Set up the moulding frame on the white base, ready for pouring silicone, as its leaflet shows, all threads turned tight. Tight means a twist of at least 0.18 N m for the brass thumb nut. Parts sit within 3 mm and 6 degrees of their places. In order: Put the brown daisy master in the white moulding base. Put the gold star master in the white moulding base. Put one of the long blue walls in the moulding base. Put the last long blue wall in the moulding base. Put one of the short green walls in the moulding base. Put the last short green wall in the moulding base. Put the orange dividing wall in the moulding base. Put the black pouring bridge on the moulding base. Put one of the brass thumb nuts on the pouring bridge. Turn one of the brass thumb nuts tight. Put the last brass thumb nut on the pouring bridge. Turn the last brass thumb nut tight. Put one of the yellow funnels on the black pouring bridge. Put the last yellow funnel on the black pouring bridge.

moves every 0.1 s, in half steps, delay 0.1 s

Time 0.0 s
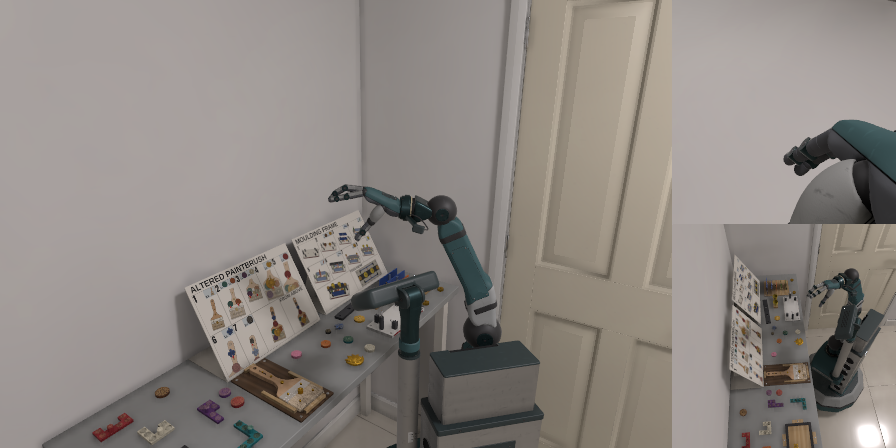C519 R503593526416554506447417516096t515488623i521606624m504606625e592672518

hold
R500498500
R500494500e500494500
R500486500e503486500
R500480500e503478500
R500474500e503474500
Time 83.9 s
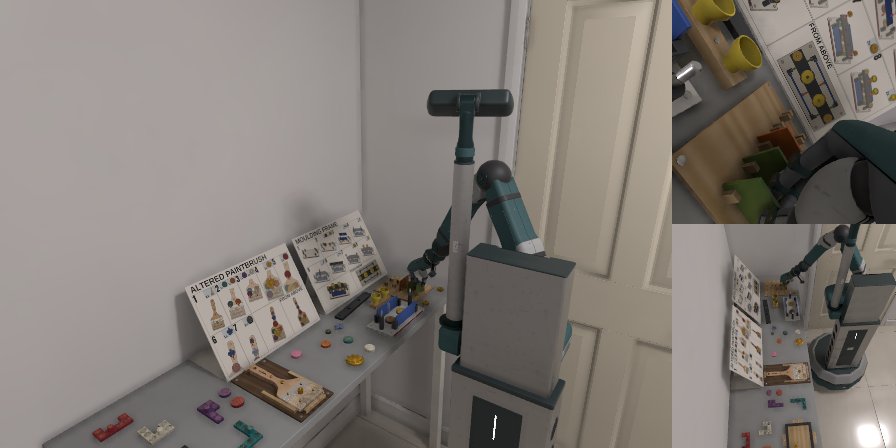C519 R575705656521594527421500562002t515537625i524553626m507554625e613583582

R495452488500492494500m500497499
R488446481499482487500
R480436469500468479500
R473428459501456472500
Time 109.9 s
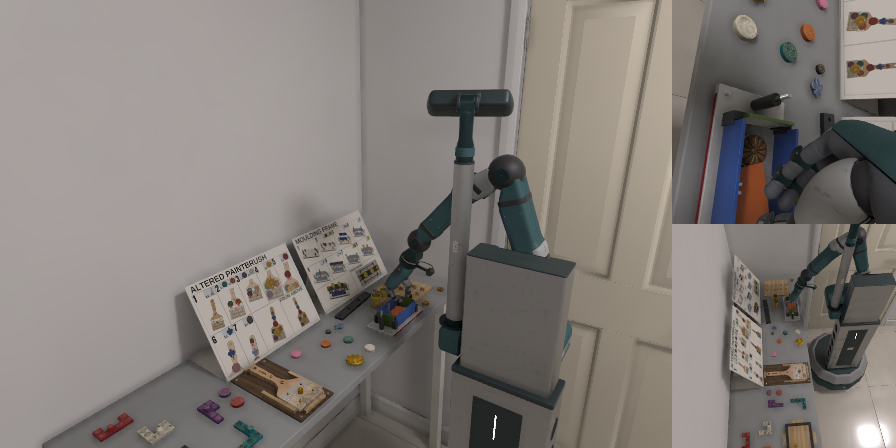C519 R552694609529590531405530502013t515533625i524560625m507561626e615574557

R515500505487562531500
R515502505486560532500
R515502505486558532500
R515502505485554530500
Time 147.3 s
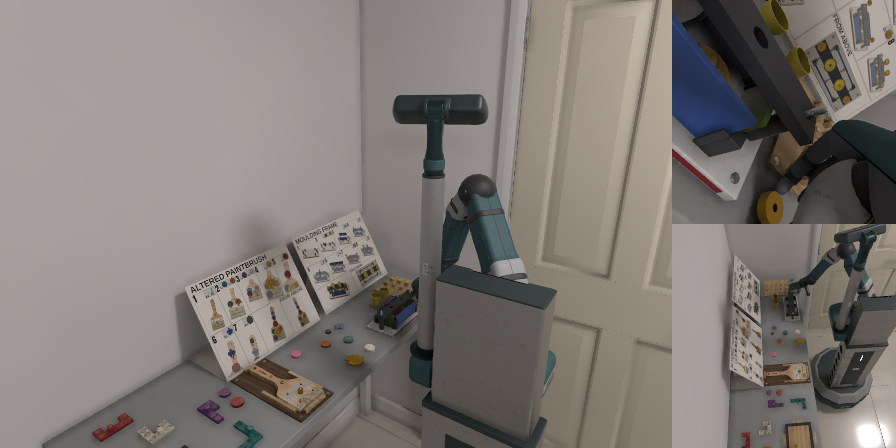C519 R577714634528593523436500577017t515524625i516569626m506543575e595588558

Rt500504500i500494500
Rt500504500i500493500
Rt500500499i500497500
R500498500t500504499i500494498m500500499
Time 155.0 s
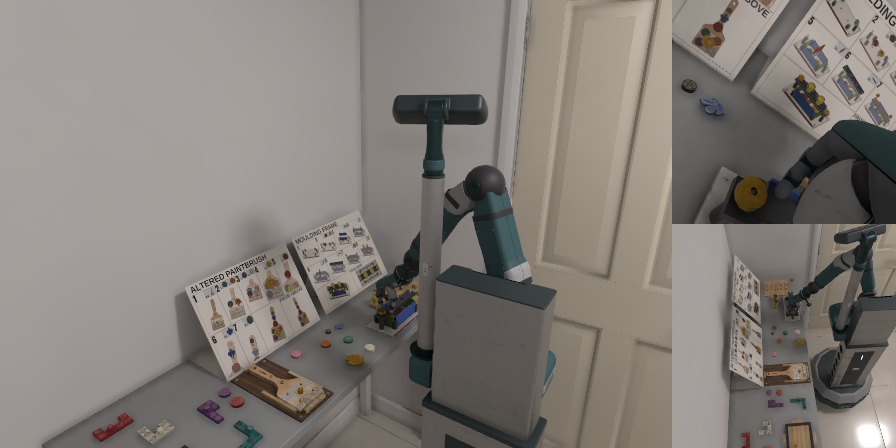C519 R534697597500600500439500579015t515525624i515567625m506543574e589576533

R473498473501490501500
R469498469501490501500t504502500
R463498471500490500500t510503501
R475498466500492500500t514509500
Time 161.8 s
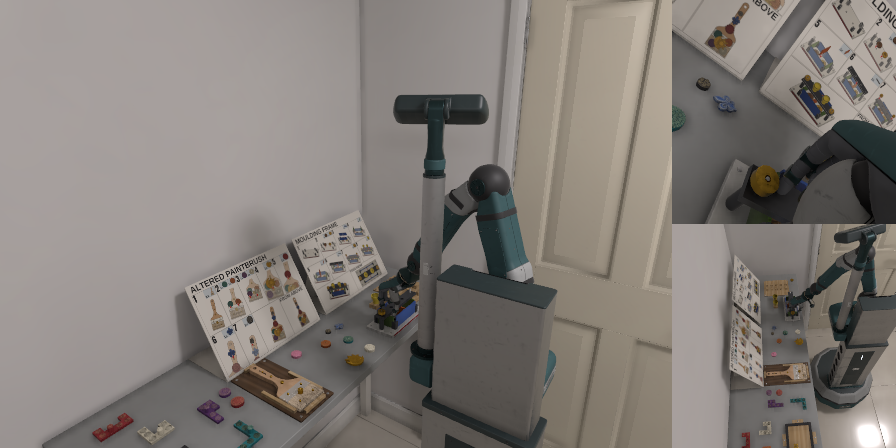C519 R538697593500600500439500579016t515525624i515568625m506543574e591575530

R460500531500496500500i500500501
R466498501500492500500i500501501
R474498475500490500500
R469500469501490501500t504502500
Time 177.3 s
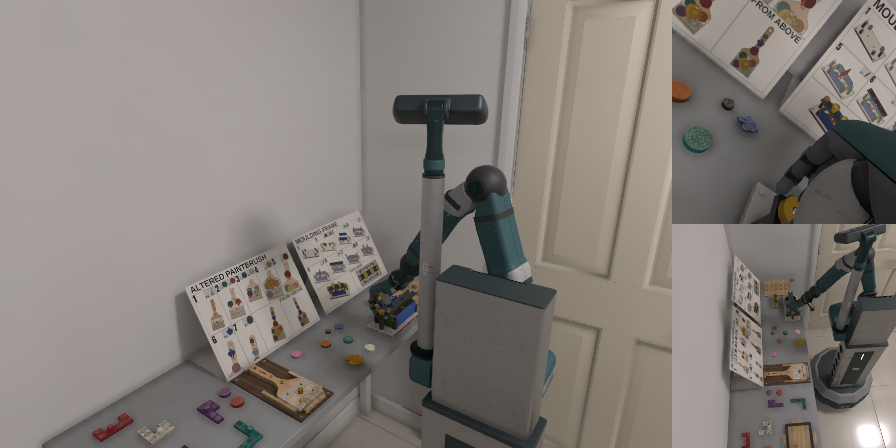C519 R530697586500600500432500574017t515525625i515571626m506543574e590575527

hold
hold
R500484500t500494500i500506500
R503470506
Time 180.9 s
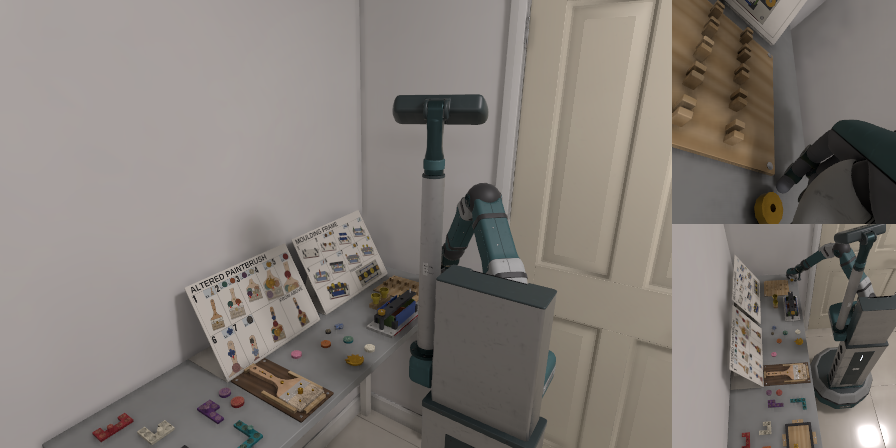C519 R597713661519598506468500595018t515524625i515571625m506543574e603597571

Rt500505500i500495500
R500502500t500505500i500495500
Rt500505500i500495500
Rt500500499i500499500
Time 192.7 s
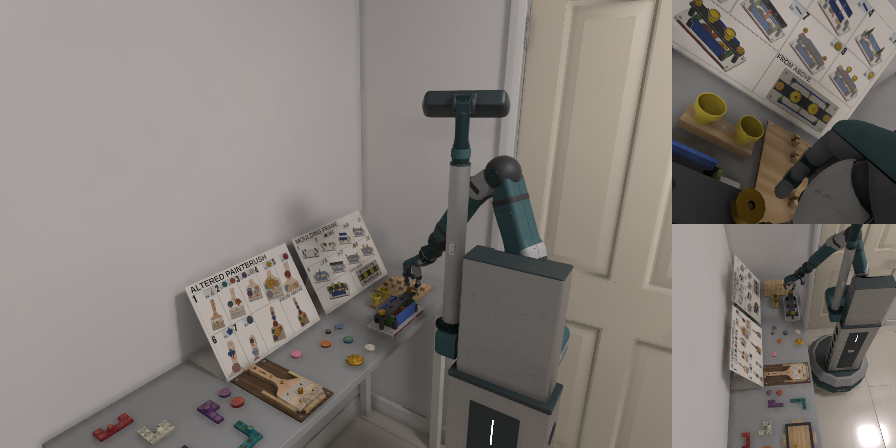C519 R562697635500600500445500584017t513523624i515568625m506543573e612577565

R466500472500490500500
R460500474501490501500t510504500
R472498469501492501500t513510500
R497500462t510514499
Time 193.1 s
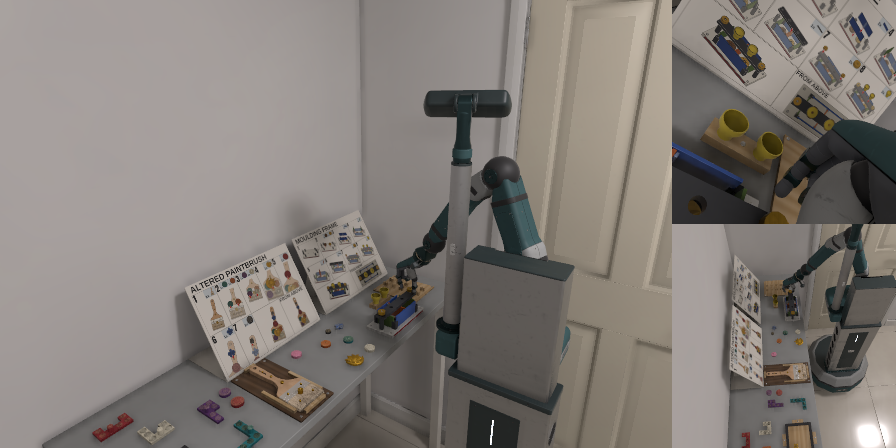C519 R557697630500600500439500580026t510515625i515568625m506543574e611577564

R526500457t502505499
R540498466500504500500t498500500
R536500497500508500500
R529500522499510499500
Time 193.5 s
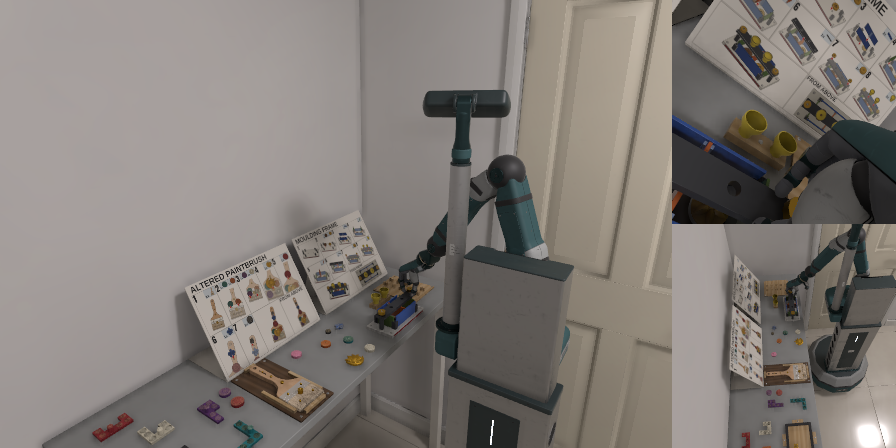C519 R561696622500600500439499579014t517527624i515568625m506543574e615575559

R535500530499512499500t499499500
R550502530500512500500i498499500
R537502534500510500500i498490499
R510500537499508499500i500488499
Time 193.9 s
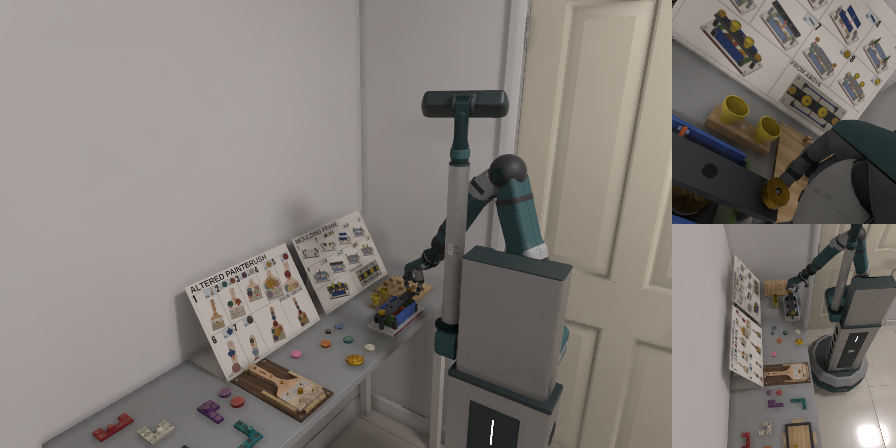C519 R567697628500600500445500584018t516526624i515573626m506543574e616575561

R496502531499504499500i500496499
Ri500499500
R504498502i500501500
Ri500501500
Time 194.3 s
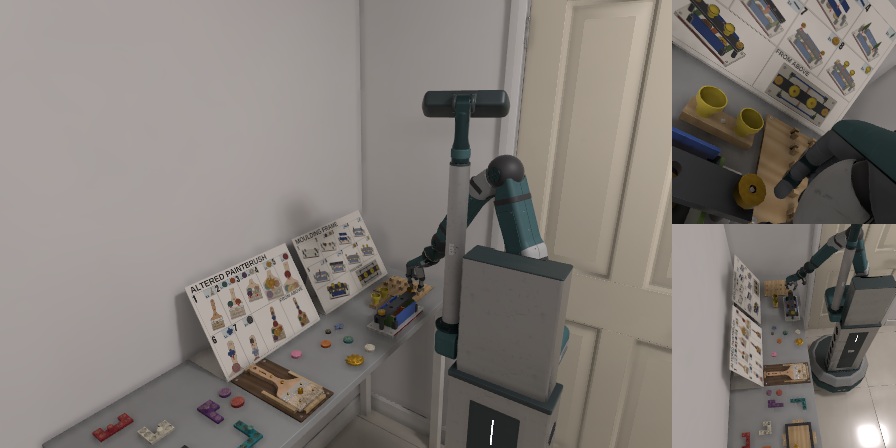C519 R567697633500600500447500585015t516526624i515567625m506543574e615576563

R497500503
R480500513500498500500
R464500520500494500500
R463502501500492500500
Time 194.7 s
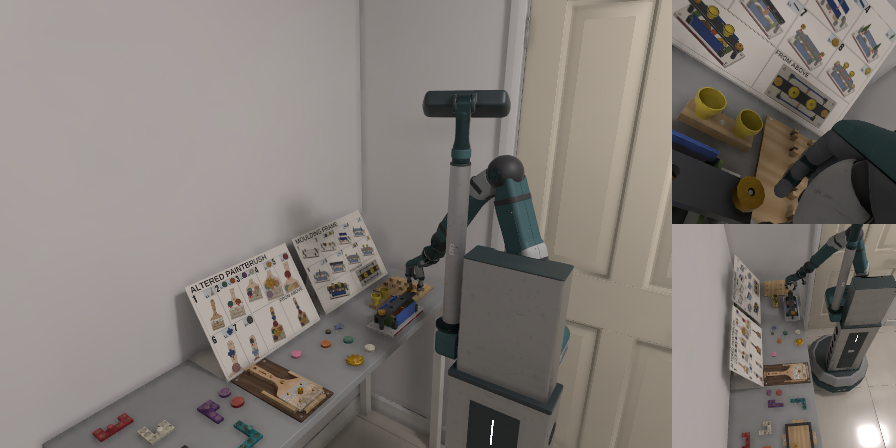C519 R565697634500600500447500585015t516526624i515568625m506543574e614576564

R471500478501490501500
R467498470501490501500
R460500474500490500500t511503501
R473500471500492500500t514509500
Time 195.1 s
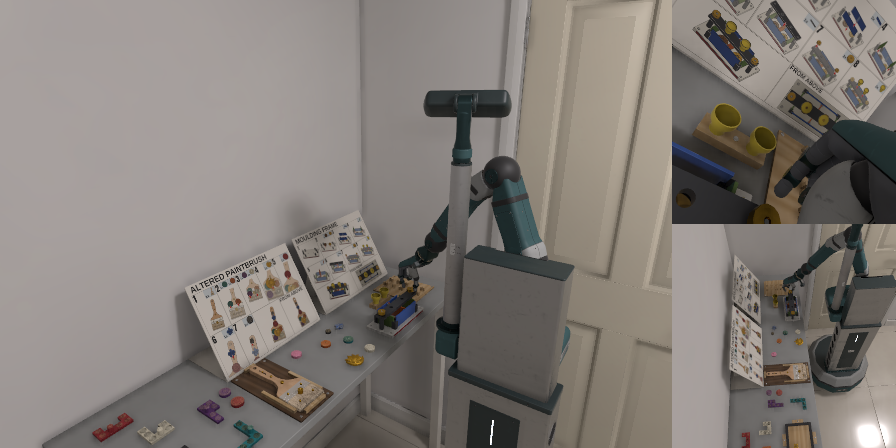C519 R558697631501600500440500580025t507516624i515568625m506543574e611577564

R497500462t510513499
R524498459t502505499
R538498468500504500500t498500500
R536500494500508500500t496498500
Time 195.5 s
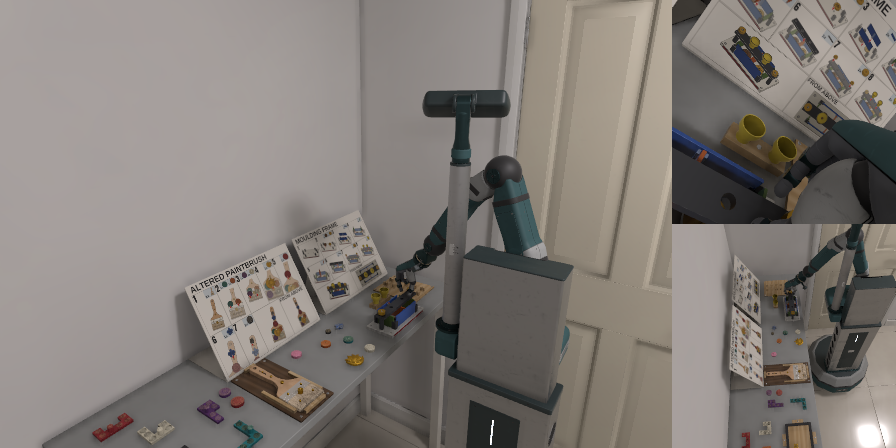C519 R559697623500600500438500579013t519527624i515568625m506543574e614575559

R529500522500510500500
R535500530500512500500m500500501
R548502532500512500500
R538502536499510499500i497490499
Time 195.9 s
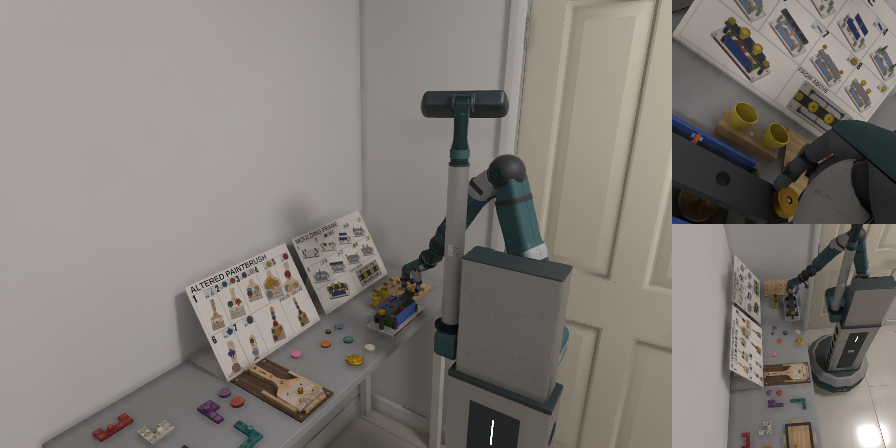C519 R563696626500600500443499582020t516525624i517577626m506543574e615575560

R508500541499506499500i499489499
R477502543i500497499
R463502534500496500500i501500500
R467500503501492501500
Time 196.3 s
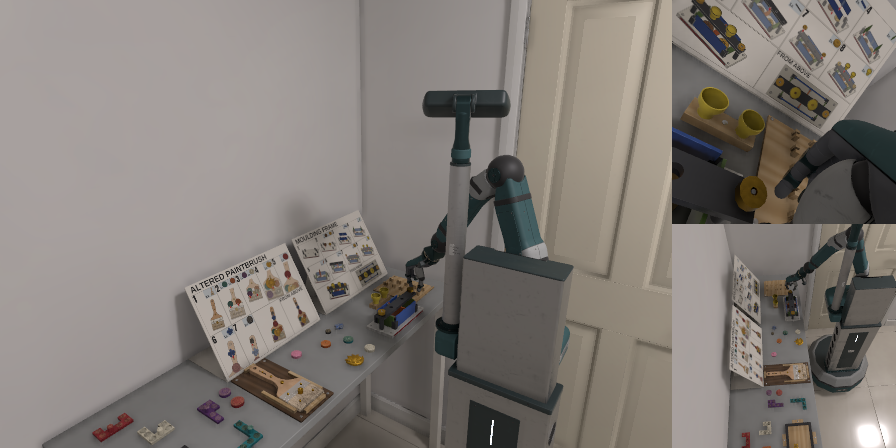C519 R564697635500600499446501584015t515525624i515567625m506543574e613577565

R471498475501490501500i500501500
R466498472500490500500
R461498476500490500500t511504501
R473500471501492501500t513510500
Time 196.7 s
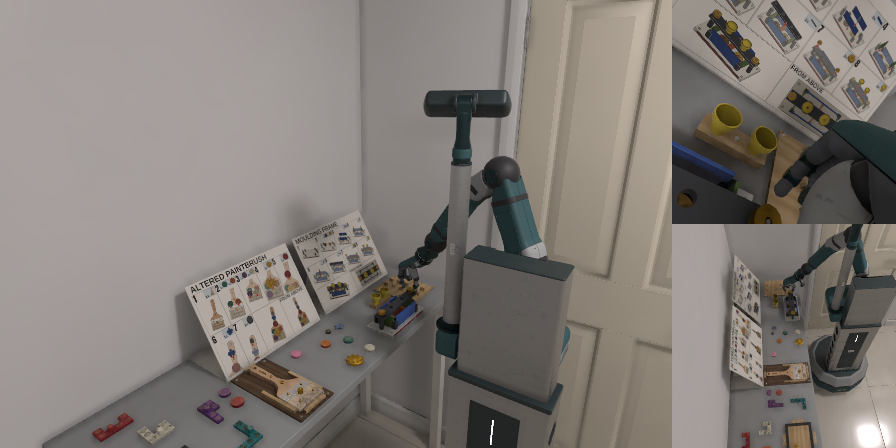C519 R558697631501600500440501580026t507515624i516568625m506543575e611577564

R497500462t509514499
R524500459t502505499
R540498466500502500500t498500500
R536500494500506500500t497498500
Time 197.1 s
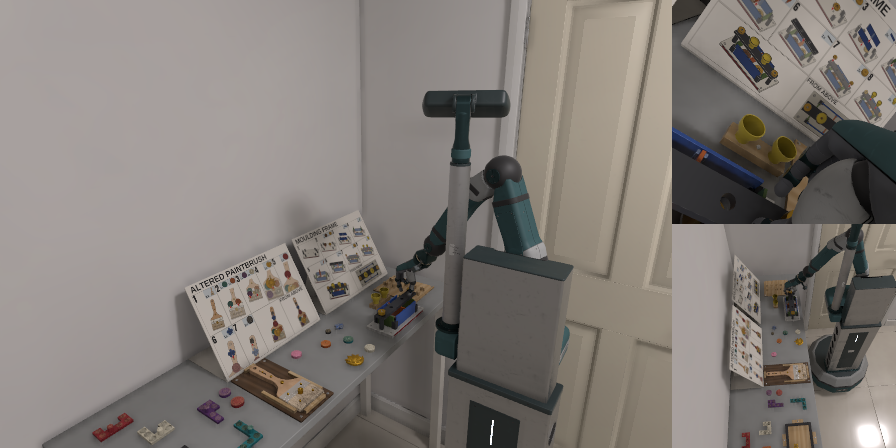C519 R559697623500600500438500579013t518528624i516568625m506543575e614575559

R529500522499510499500
R534500531499512499500
R548502532500514500500t499499500
R537502534500512500500i497490499
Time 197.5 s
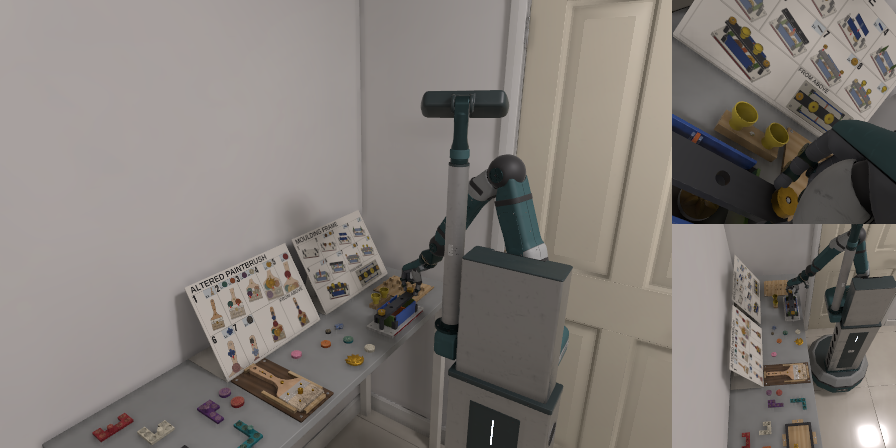C519 R563697626500600500442500582020t516526624i517577626m506543575e615575560

R507500540i499489499
R477502543499500499500i500497500
R463500534500496500500
R466498501500494500500i500501500
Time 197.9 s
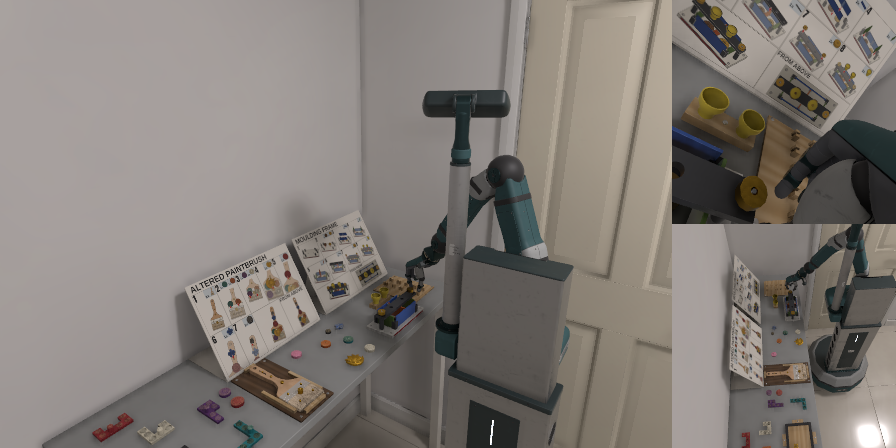C519 R564697635500600500446500584015t515525624i515567625m506543574e613577565

R471498475500492500500
R466500472500490500500t505502500
R461500476501490501500t511504501
R473498471501492501500t513510500
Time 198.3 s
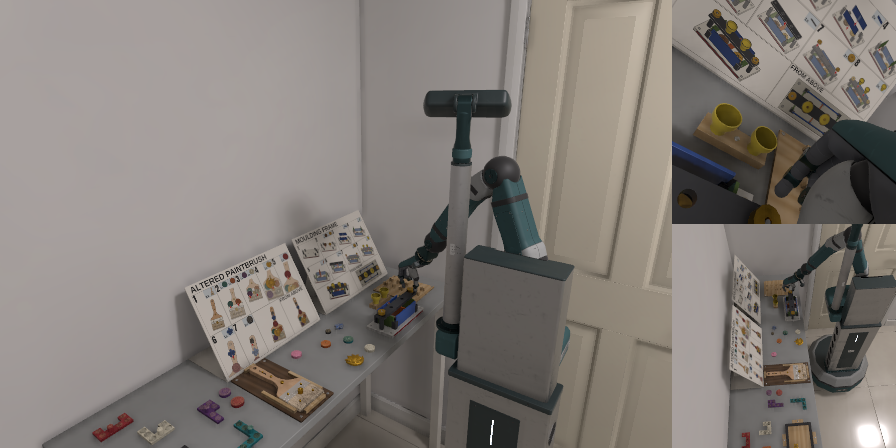C519 R558697631501600500440501580026t508515625i515568625m506543574e611577564

R497500462500494500500t509514499
R526500457500498500500t501505499
R540498466500504500500t498500500
R534500496499508501500t496498500
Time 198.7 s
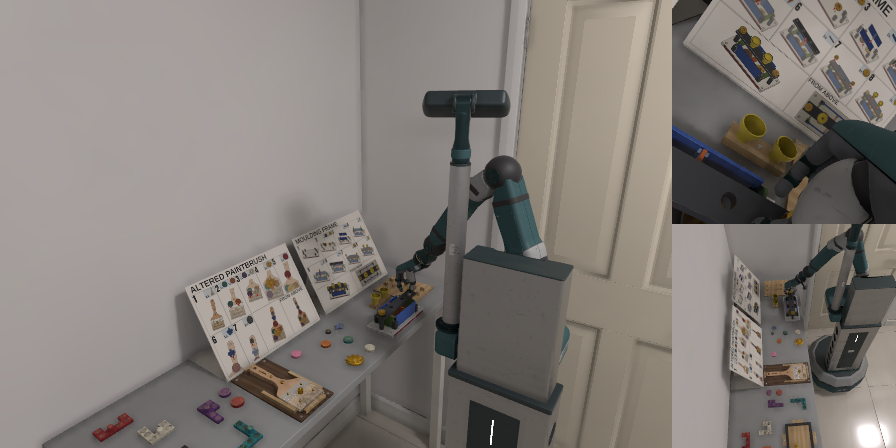C519 R559697623500600500438500578013t518528624i515568625m506543574e614575559

R527500524500510500500
R535502530500512500500
R550502530499514499500i498498500
R537502534499510499500i499490499
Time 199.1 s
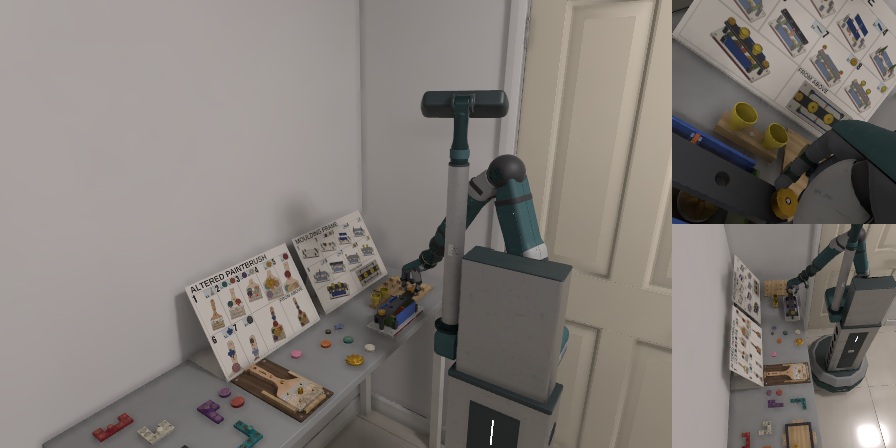C519 R564697627499600500444499583020t515526624i515578626m506543574e616575560

R507500540500506500500i500489498
R477500543500500500500i500497499
R463500534500496500500
R467500503500492500500i500501500
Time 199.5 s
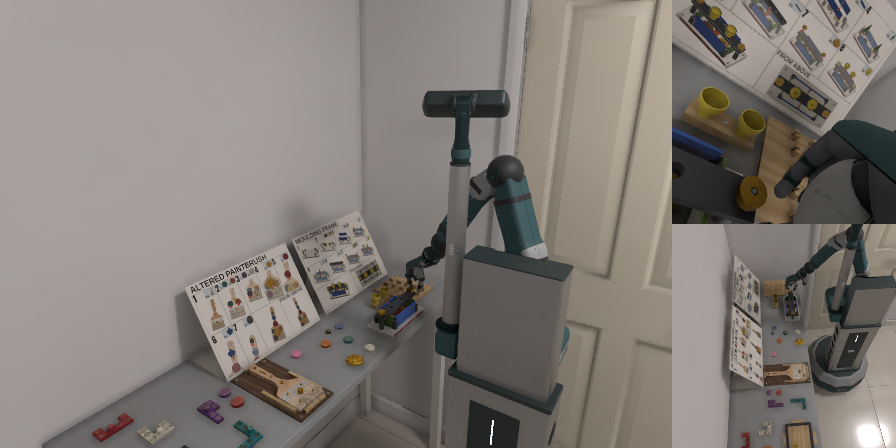C519 R564697635500600500446500584014t515526624i515567625m506543574e613577565

R471500478500490500500
R466498472500490500500t505502500
R460498474501490501500t511503501i500501501
R474498469501492501500t515509500
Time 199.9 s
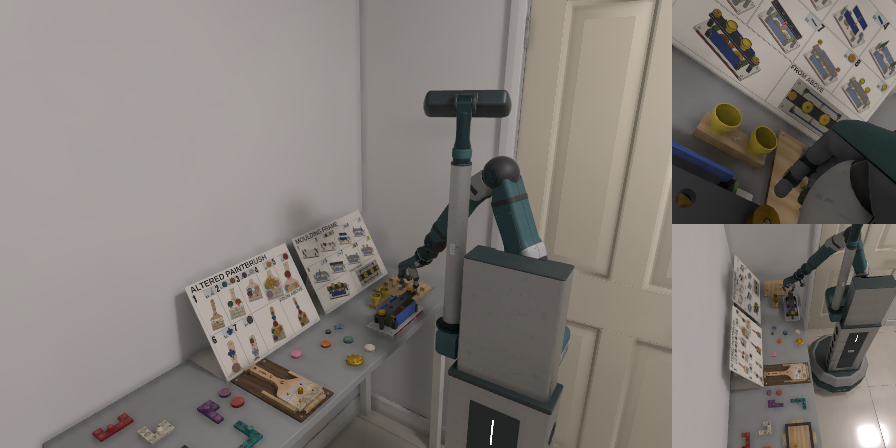C519 R558697631501600500440501580025t506515624i515568625m506543574e611577564

R497500462t510514499
R523500460t502505499
R538500468500504500500t497500500
R536500494500508500500
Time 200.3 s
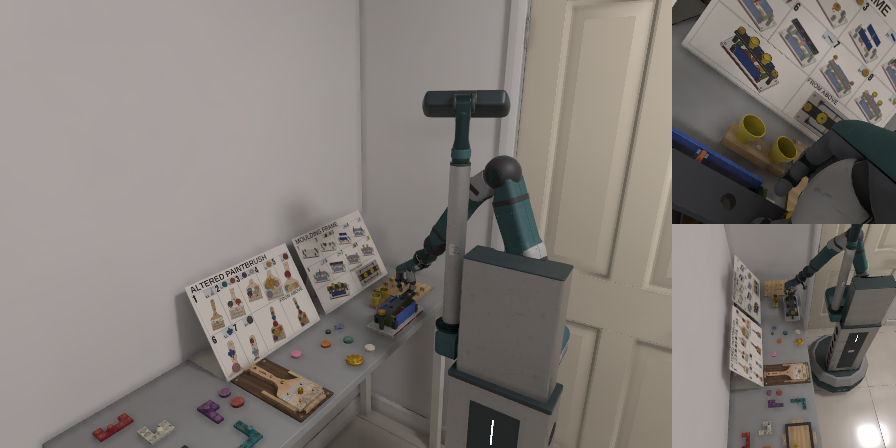C519 R559697623500600500438500579014t519527624i516569626m506543574e614575559

R528500518500508500500
R520500519499506499500
R519500515i496499499
hold
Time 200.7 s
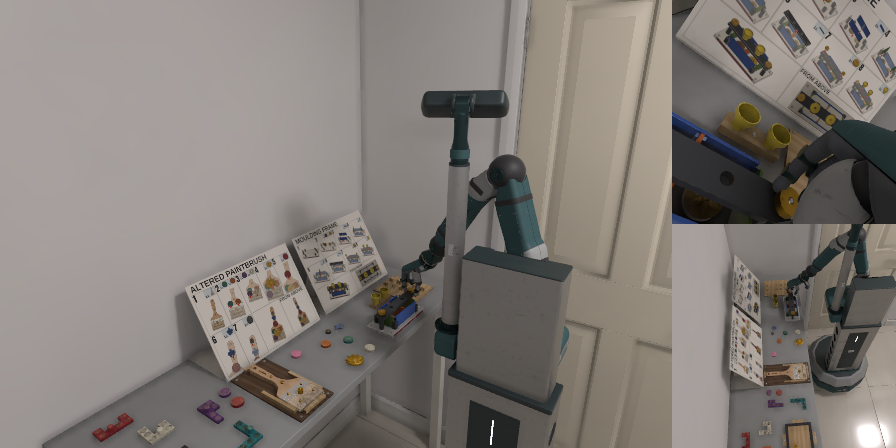C519 R562697625500600500441500581019t516526624i517576627m506543574e615575560

R511502500500502500500i498488498
Ri499485498
Ri500483497
Ri501482497
